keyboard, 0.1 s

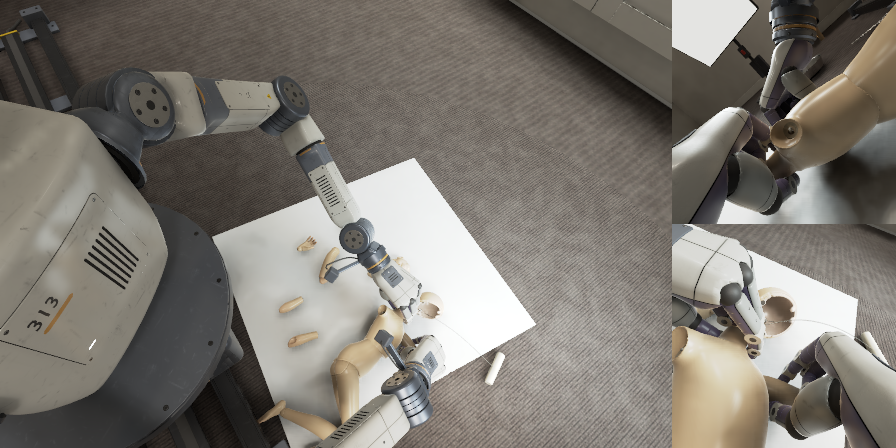R 190 884 173, -17 94 30, 87 0 49, 8, tips 16 31 124, 16 64 125, 7 45 63, -10 43 55, -22 42 51. L 181 863 235, 35 87 -35, -54 49 68, 0, tips 16 -36 122, 20 -55 123, 6 -46 62, -10 -43 56, -22 -41 51. Base. Camera 908, 2 88 48, 100 -3 0

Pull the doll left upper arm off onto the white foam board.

R> d1 f2 s1 x8 thumb 0 -1 1 index 0 3 3 middle 0 1 -1 L> r4 w1
